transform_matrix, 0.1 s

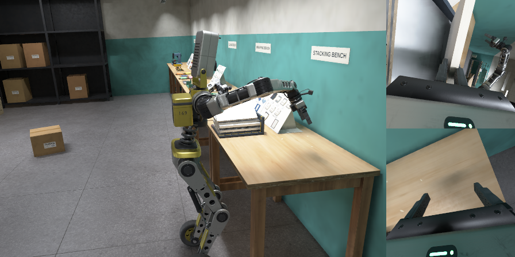R 609 -177 221, 44 -14 -89, -16 -98 8, 107. L 325 449 219, 37 -76 -53, 3 -56 83, 16. Base. Camera -162 -1706 700, 9 95 -30, 99 -10 -4
right matrix: 0.884 -0.156 0.441 0.609 -0.103 -0.984 -0.143 -0.177 0.457 0.081 -0.886 0.221; gripper: 0.107
left matrix: 0.927 0.026 0.374 0.325 0.323 -0.559 -0.764 0.449 0.189 0.829 -0.526 0.219; gripper: 0.016
base: 0.000 0.000 0.000

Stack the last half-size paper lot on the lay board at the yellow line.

left matrix: 0.932 0.026 0.361 0.332 0.321 -0.519 -0.792 0.451 0.166 0.854 -0.492 0.171; gripper: 0.000
